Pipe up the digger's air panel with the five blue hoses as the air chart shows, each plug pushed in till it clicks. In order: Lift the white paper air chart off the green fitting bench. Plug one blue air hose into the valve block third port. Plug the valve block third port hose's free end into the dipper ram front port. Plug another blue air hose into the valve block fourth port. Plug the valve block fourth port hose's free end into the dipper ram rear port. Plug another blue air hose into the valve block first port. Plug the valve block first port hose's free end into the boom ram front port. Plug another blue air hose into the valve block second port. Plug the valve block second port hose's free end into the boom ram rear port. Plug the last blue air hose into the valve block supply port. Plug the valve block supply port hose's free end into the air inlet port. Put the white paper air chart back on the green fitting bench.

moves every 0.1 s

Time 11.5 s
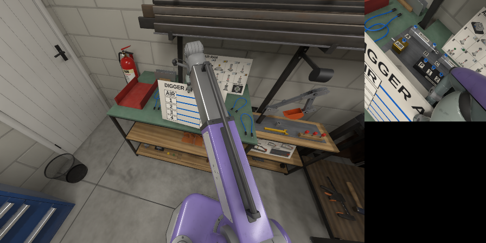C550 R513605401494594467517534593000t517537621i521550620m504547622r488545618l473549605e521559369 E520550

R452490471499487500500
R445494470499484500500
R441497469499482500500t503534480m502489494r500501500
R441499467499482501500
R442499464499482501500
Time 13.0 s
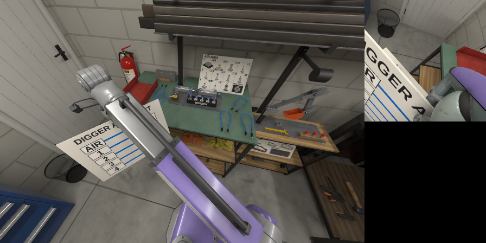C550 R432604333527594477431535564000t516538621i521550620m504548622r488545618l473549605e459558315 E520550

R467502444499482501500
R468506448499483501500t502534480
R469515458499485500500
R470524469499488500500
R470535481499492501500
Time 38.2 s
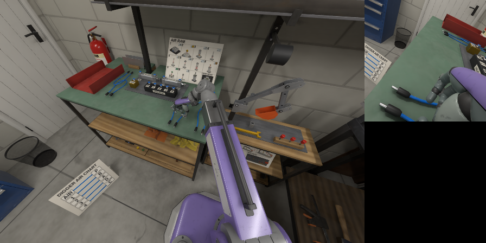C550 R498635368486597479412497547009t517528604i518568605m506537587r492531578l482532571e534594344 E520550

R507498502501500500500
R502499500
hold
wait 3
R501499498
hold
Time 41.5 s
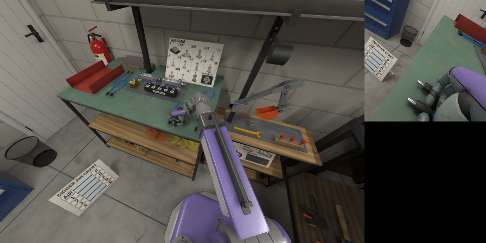C551 R492646365490598484409497541000t518533604i519559604m506537587r492531578l482532571e529602341 E520550

Rt500507497i501493496m500499497r500500498l501500498
Rt501514492i503486490m500498496r500499496l501499496
Rt502519490i504483487m500498496r500499496l502499496
Rm500498496r500499496l502499496
R500500500i503483488m500498496r500499496l502500496
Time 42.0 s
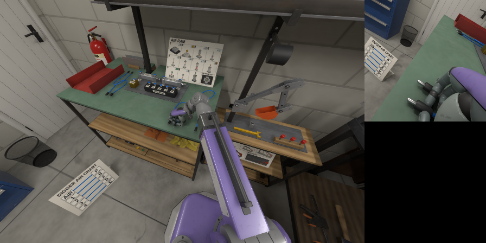C551 R492646365490598484409497541000t518536603i519557603m507534582r492530574l483531565e529602341 E520550

Rt503519488i504482487m500498496r500499496l501499496
Rm500499496r500499496l501499496
Rm500499496r500499496l501499496
R501501499m500499496r500499496
Rm500499496r500499496
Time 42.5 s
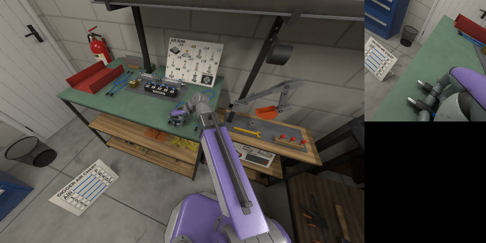C551 R492646365490598484409497541000t518536604i519558603m507532576r492528568l484530559e529602341 E520550

Rm500499496r500500496l500501499
hold
Rm500500497r500500497l500501499
R501497499
R501493499i504482487m500501498r500500497
R499484500
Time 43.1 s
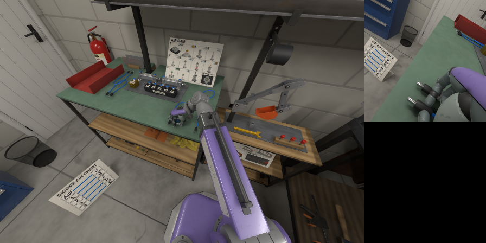C551 R492644365490598484409497541000t518536604i519558603m507532570r492528565l483531557e529601341 E520550

R497473502501499499500
R492464506504498497500t502519486
R484457511508496495500
R476453515511495494500
R470451517514494493500
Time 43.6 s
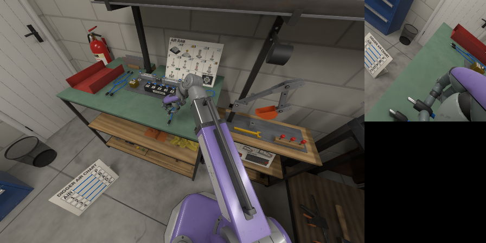C551 R484622371499600497406500535000t518537604i519558603m507532570r492528564l483531557e520583343 E520550

R467450517515494492500
R466448515515494493500
R467447511515495494500
R468446507515495495500
R470446506515495495500
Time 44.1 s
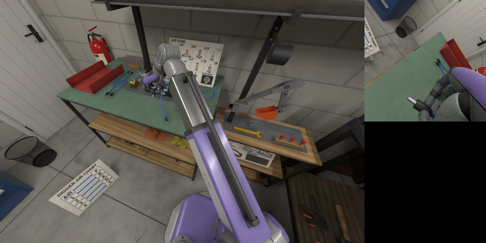C551 R466593379511596525403504525000t518537604i519558603m507532570r492528564l483531557e500557344 E520550

R471445506516496495500
R477450510517495495500
R485456519519494493500
R494463531521493490500
R501467542524492488500
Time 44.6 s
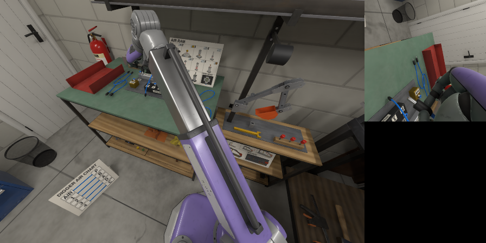C551 R457569391519580557402512517000t518537604i519558603m507532570r492528564l483531557e487538342 E520550

R505472546525491487500
R507475543524492486500
R507479534519494488500t502519484i504483488
R506485523513496492500
R504492512508498495500
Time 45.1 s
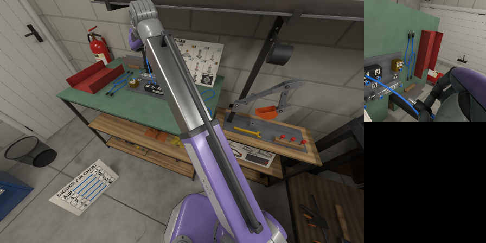C551 R460557411525552582404527512000t518537604i519557603m507532570r492528564l483531557e484534350 E520550

hold
R501499500t501517485i503484490
Rt500513489i502488494m500500499r499500498l500500499
Rt500508492i501492497
hold
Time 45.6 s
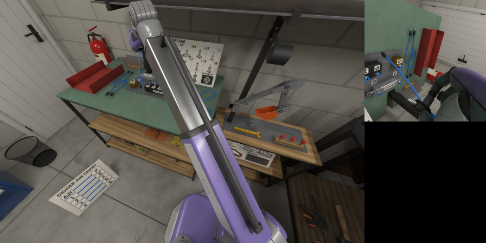C551 R460556411525550583405528512000t518537605i519558605m507532569r492528563l483531555e484534350 E520550

Ri500491495l501500501
hold
hold
hold
hold
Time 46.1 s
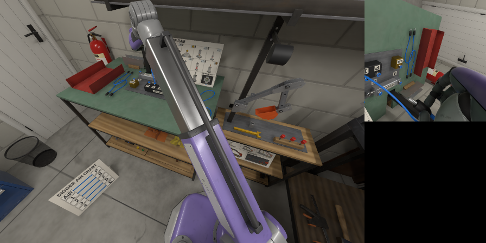C551 R460556411525550583405528512000t518536604i519558605m507532569r492528563l483531556e484534350 E520550

hold
hold
hold
hold
hold
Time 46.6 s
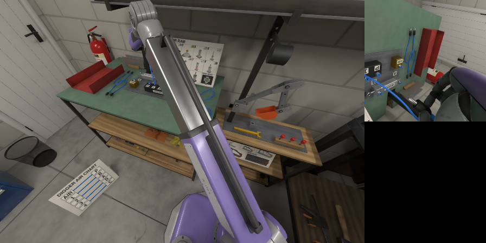C551 R460556411525550583405528512000t518536604i519558605m507532569r492528563l483531556e484534350 E520550

hold
hold
hold
hold
hold
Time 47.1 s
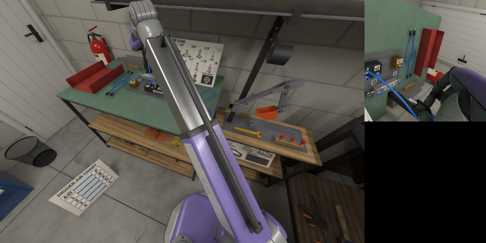C551 R460556411525550583405528512000t518536604i519558605m507532569r492528563l483531556e484534350 E520550

hold
hold
hold
hold
hold
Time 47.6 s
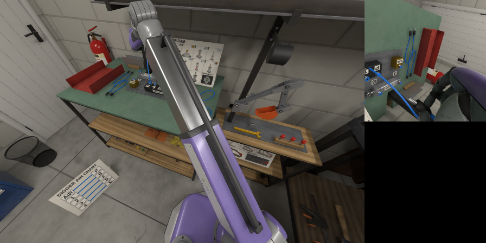C551 R460556411525550583405528512000t518536604i519558605m507532569r492528563l483531556e484534350 E520550

hold
hold
hold
hold
hold
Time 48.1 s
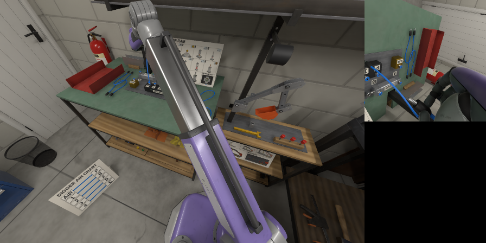C551 R460556411525550583405528512000t518536604i519558605m507532569r492528563l483531556e484534350 E520550

Rt501509491i502492496r500501499
hold
hold
hold
hold
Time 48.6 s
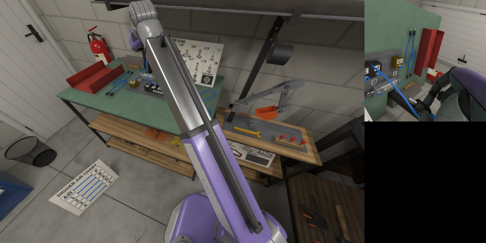C551 R460556411525550583405528512000t518537604i520559605m507532569r492529564l483531556e484534350 E520550

hold
hold
hold
hold
hold
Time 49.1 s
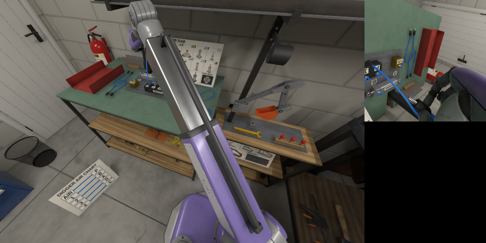C551 R460556411525550583405528512000t518537604i520559605m507532569r492529564l483531556e484534350 E520550

hold
hold
hold
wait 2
R502501498
R502505496
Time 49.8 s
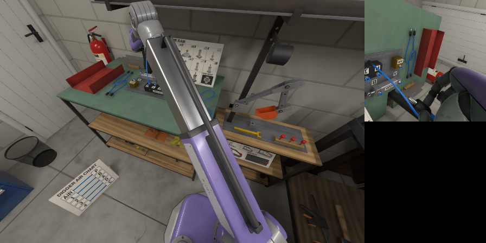C551 R460557411525550583405528512000t518537604i520559605m507532569r492529564l483531556e484534350 E520550

R503512495
R503520495501500501500
R502529497
R501536499
R501541502503499501500
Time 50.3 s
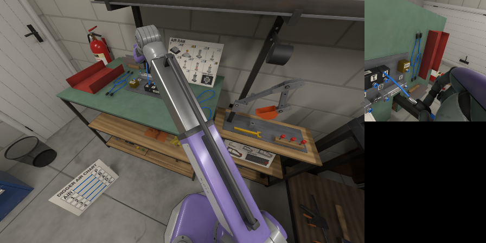C551 R460572410525549584404527513000t518537604i520559605m507532569r492529564l483531556e486547348 E520550

R501544506505498502500
R502547510508498504500t501510492i500490495m500500501
R503549513510498505500
R506550513512498505500t502512490i502488494
R509548513513500505500t502514488i503486492
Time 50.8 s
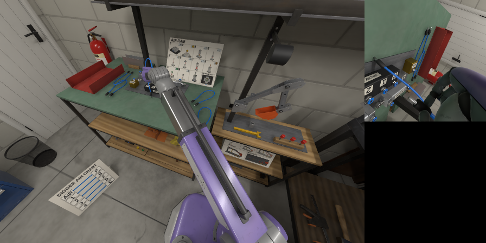C551 R462598417519535592402517514000t518537604i520559605m507532570r492529564l483531556e490576347 E520550

R513544516513504505500t502516487i503485491
R514535520512507505500t502518486i503483489
R514527526511512505500t503519484i504482488
R514520531509515504500
R513514533507516503500t502520483i504483489
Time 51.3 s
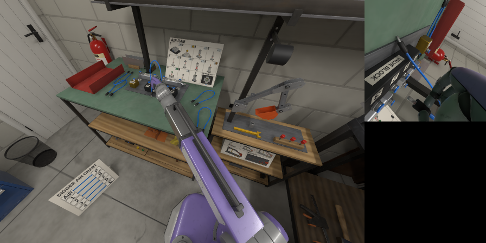C551 R470614431535520592406505535000t519537605i519557604m507532570r492529564l483531556e491601352 E520550

R513511533506516503500t502520482
R511508528505514502500
R510506523503511501500
R509503515502508501500
R506501509t501518483i503485490m500500499
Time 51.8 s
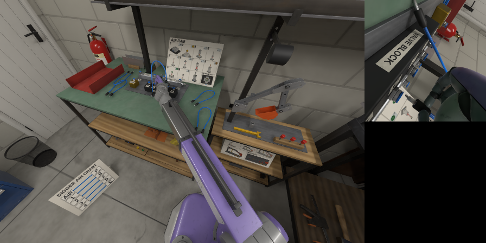C550 R477620437552516584415500553000t519537605i519558604m507532570r492529564l483531556e486610358 E520550

R503499504500502500500t501516485i503486492
Rt501512488i502491495r500500498
R501498499t500509491i501493497
Rr500500499
hold
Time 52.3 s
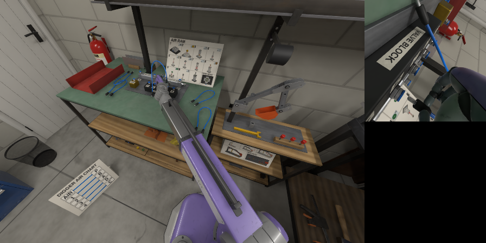C551 R476619443553516583415500553000t518537604i519559605m507532569r492529563l483531556e485609365 E520550

hold
hold
hold
R502500499503500501500
R503502498506500502500
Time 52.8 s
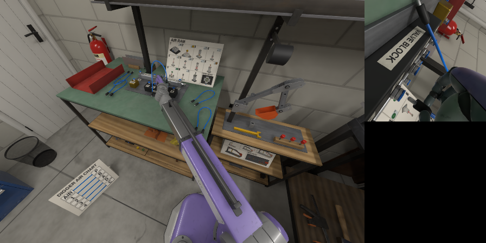C551 R476619443553514584416498553000t518537604i519559605m507532569r492529563l483531556e485609365 E520550

R503505498505500502500
R501507498503500502500
R501506499
R501504499
hold
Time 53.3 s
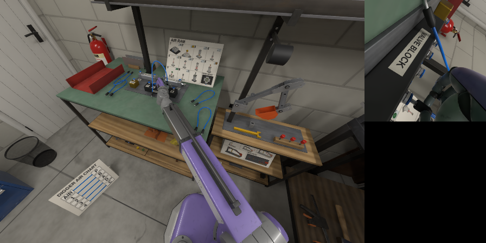C551 R476622443552512584416494553000t517537604i519559606m507532569r492529563l483531556e486614364 E520550

Rt502511491i502489494m500500501
Rt503513489i503486492
Rt503515488i503485490
Rt503517485i504482488
R500501499t504519484i505481487
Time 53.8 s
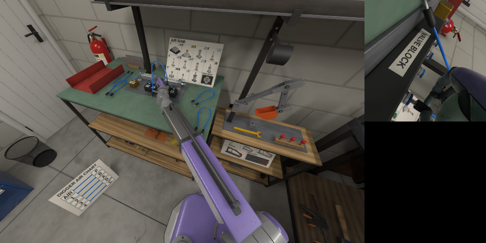C551 R476622443552512584416494553000t517537604i519558605m507532570r492529563l483531556e486615364 E520550

R500502498499500501500i504482488
R500502497498500501500t504519483
R499502497498500501500
hold
R500500499499500501500
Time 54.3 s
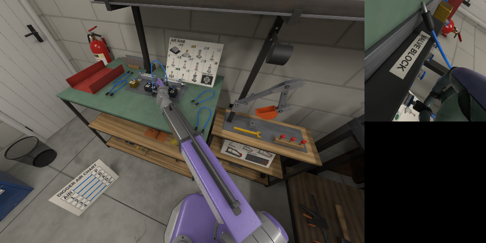C551 R476623442552514584416494553000t517537605i519558604m507532570r492529563l483531556e486614363 E520550

R500500499
hold
hold
R501499499500500500500
hold
hold
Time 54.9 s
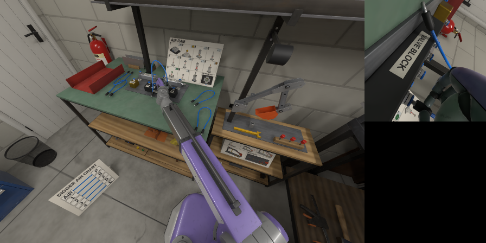C551 R476623442552515584416494553000t518537605i519558604m507532570r492529563l483531556e486614363 E520550

hold
R501499499t503519481i504483489
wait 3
Rt503519482i504484490l500500501
Rt502511493i502492496
Rt500499500i500500499r501500500l501500500
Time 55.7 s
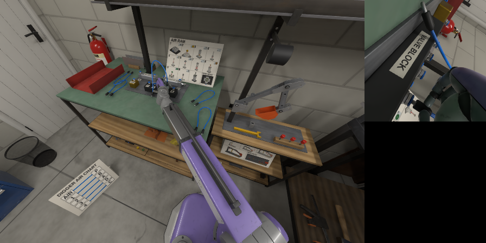C551 R476622442552515584416494553000t518537605i519558605m507532570r492529563l483531556e486614363 E520550

Ri500501500r500500501l501500500
Rt500499500r499500500
Rt500499500i499500500r499500500
Rt500498500i500501500
Rt500495500i499505501m500500502r500500501l500500502
Rt500494499i499507500m500500506r500501507l500499505
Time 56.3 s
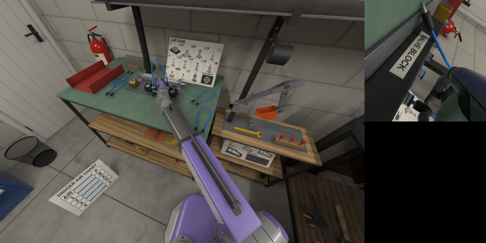C551 R476623442552515584416494553000t518534605i518562605m507532571r492529564l483531556e486614363 E520550

Rt500496499i499506500m500502511r500501505l499501507
Ri500501500m500502507l499501510
Rm500501504r499501504l500500506
Ri500498500m500501503l500501507
Rt500501500r499501503l501501504
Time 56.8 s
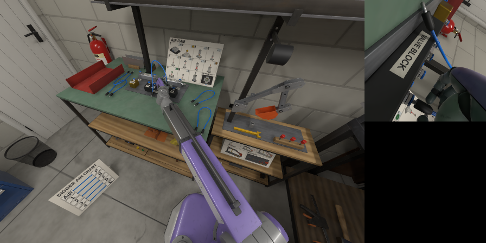C550 R478624437553515584416494554005t518530604i518566605m507534580r492530573l482531567e487616358 E520550

Rm500501503r500501503
R500499501499500498500m499501503r500501503l501501502
R500500503497500496500m499501503
R500499503497500496500m500501503r499500502
R500499501m500501503
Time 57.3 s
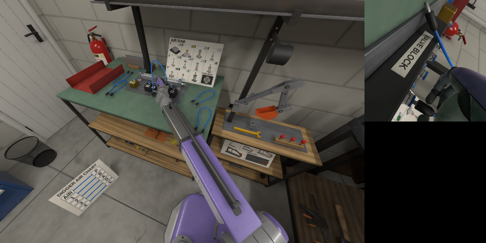C550 R478625438553515583416500554005t518531604i518566605m506535585r492531577l482532570e486614359 E520550

Rm500501502
hold
hold
Rt500503500i501496499
Rt500505500i501495499
Ri501495499
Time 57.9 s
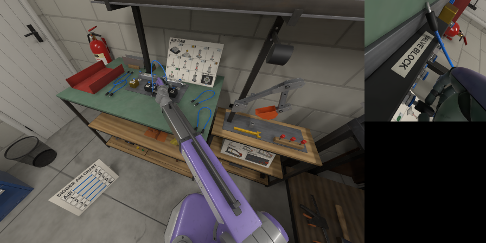C551 R476623443553515583416500554000t518534604i519562605m506536587r491531578l482532570e485613365 E520550

Ri501495499
Rt500497500i500498500
Rt501505496i501493496m500500498r500500498l501500499
Rt502514492i503486491m500498496r501499496l502499497
Rt502519489i504483487m500498496l502499496
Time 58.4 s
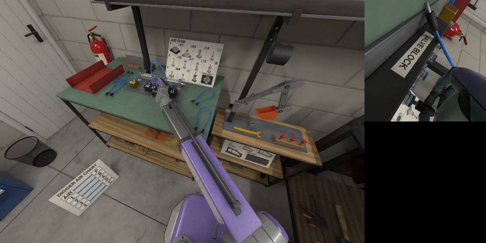C550 R477625438553515583416500554000t518535603i519558603m506535584r492531576l482531568e486614360 E520550

Rm500498496r500499496l502499496
Rt502519489i504482487m500498496r500499496l502499496
Rm500499496r500499496l501499496
Rm500499496r500499496l501500496
Rm500499496r500499496l501500497
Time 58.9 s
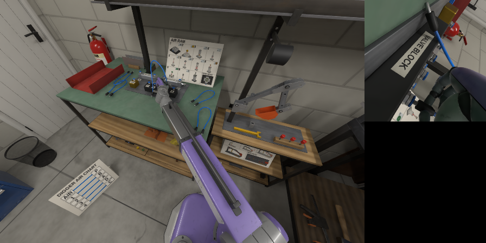C551 R476623443553515583416500554000t518536603i519558604m507533578r492529571l483530561e485613365 E520550

Ri504481486m500499496r500499496l501500497
Rm500499496r500499496
R501500499m500499496r500499496l500501498
R502502499
R502504499m500500497r500500497l500501499
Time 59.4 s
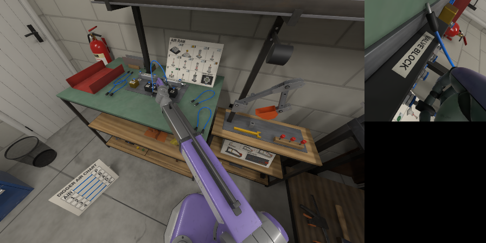C551 R476623443553515584415500553000t517537603i519559604m507531572r492528566l483531558e485613365 E520550

R502505499
R502506500
R502507500m500501499r500501498
R502508500
R501508500
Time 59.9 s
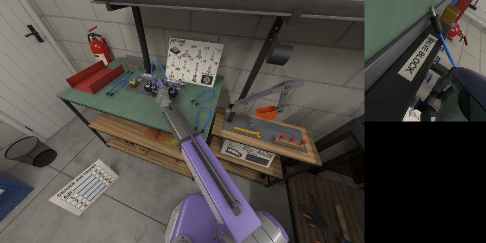C550 R476625443553515583416500554000t516537603i519559604m507532570r492529564l483531557e485615365 E520550

R501506500
hold
hold
R501503500
R501500500
R501497500
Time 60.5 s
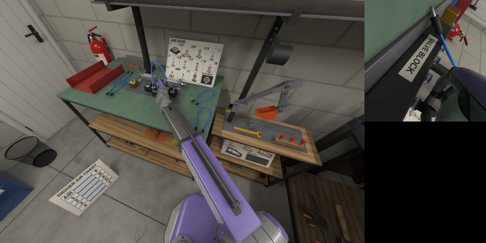C550 R476625443553516583416500554000t516537603i519559604m507532570r492529564l483531557e485615365 E520550

R500496500
R500496500
hold
hold
hold
R500496500
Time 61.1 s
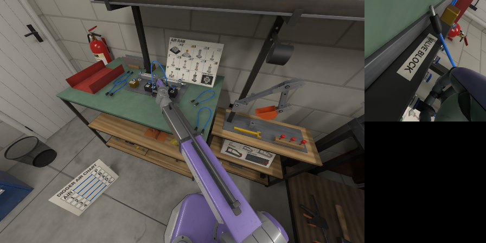C550 R477627438553515583416500554000t517537603i519558604m507532570r492529564l483531557e486616359 E520550

hold
hold
hold
R501498499
hold
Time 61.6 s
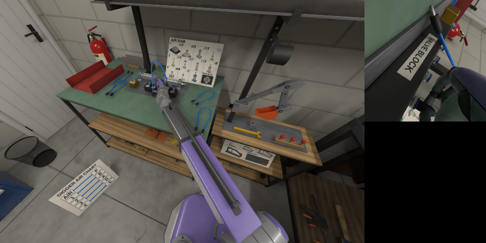C550 R478627438553515583416500554000t518537603i519558604m507532570r492529564l483531557e486616359 E520550

hold
R500498499
Rt503516491i503483488
Rt501507497i501492496
Rt500499500i499500500r500500499
Ri500501500r500500499
Rt500499499r499500500
Ri501500499r499500500
Rt500498500i500502500r500500499
Rt499494500i499506501m500500504r500500503l500500502
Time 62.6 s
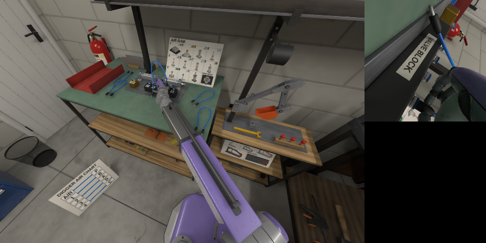C550 R477626438553515583416500554000t518533604i519562605m507533570r492529565l483531557e486616359 E520550

Rt499493500i498507501m500502508r500501507l500500506
Rt500496500i499504500m500502509r499501505l500499507
Rt500501500i499500499m500503509r499500503l500501508
Rm500501504r500501503l500501505
Ri500499500m500501503r500501503
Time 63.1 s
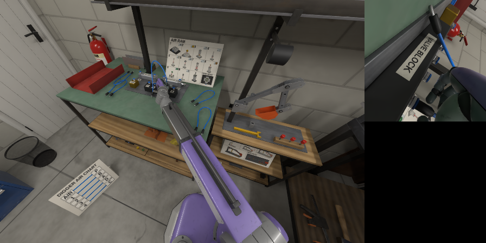C551 R476625443553515583416500554006t517530604i518566605m507535582r492530573l482531566e485614365 E520550

Rm500501503r500501503l500501502
Rr499501503l500501502
Rm499501503r499501503l500501502
Rl500501502
R499497498m500500502r500500501l500501502
R497495495l500500502
R495493490
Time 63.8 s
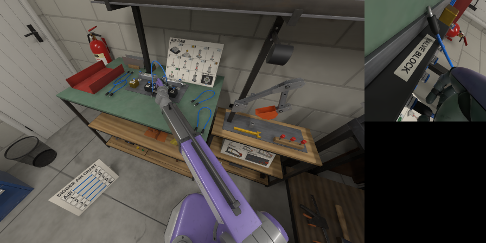C550 R477626437553515583416500554006t517530604i518566605m506536586r491531578l482533569e485615359 E520550

R494490485499501501500
R496483482496502503500l500500501
R498476481491503506500
R501472479485502508500
R500472476480499511500
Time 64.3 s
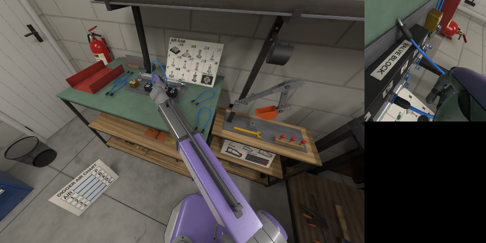C551 R474615433554530579417501556006t517530604i518566605m507536586r491531578l482532570e483599357 E520550

R494485472478495512500
R487501468477491512500
R483514467479488511500
R482521470482488511500
R485520477486490509500
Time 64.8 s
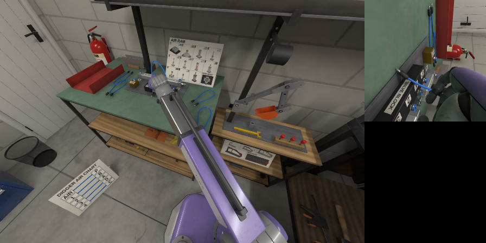C551 R465618416531567567409502541006t517530604i518566605m507536586r491531578l482532570e488587352 E520550

R490513484491493506500
R495507491
R499503497498499501500
hold
hold
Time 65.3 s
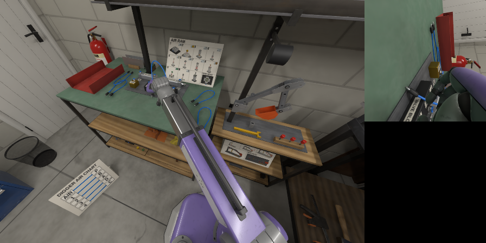C551 R462622412524574563406500535006t517530604i518566605m507536586r491531578l482532570e489588352 E520550

R498500502502499502500t500499500i500501500
R493501505504499504500t500498500i500502500
R487504509507498508500
R482506512510497511500
R481506514512497512500
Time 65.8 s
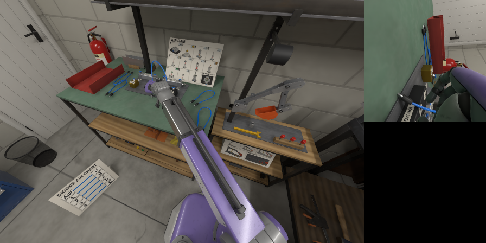C551 R456624416514570570406487531009t517528604i518568605m507536586r491531578l482532570e489594353 E520550

R482506514512497512500
R487505511510498510500
R493503507507499507500
R497500503
hold
